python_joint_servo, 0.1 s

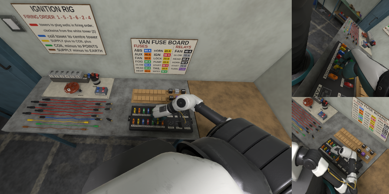R joints -21 46 109 -105 59 121, 277 -218 72, 0 2 -100, 48 88 2, 4, tips 15 38 124, 24 56 126, 6 57 125, -10 42 56, -22 42 51. Torso joints 448. Base. Head -25 55. Camera 55 -36 720, 52 -24 -82, -42 -91 0
arm.servo_j([-0.374, 0.804, 1.901, -1.831, 1.029, 2.117])
arm.gripper.move(0.004)
arm.move_thumb(0.015, 0.038, 0.124)
arm.move_index(0.024, 0.056, 0.126)
arm.move_middle(0.006, 0.057, 0.125)
arm.move_ring(-0.010, 0.042, 0.056)
arm.move_little(-0.022, 0.042, 0.051)
torso.move(0.448)
base.move(0.000, 0.000, 0.000)
head.move(-0.437, 0.961)

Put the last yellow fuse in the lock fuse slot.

arm.servo_j([-0.373, 0.794, 1.897, -1.849, 1.031, 2.123])
arm.gripper.move(0.000)
arm.move_thumb(0.017, 0.057, 0.117)
arm.move_index(0.021, 0.045, 0.121)
arm.move_middle(0.006, 0.049, 0.121)
arm.move_little(-0.021, 0.041, 0.051)
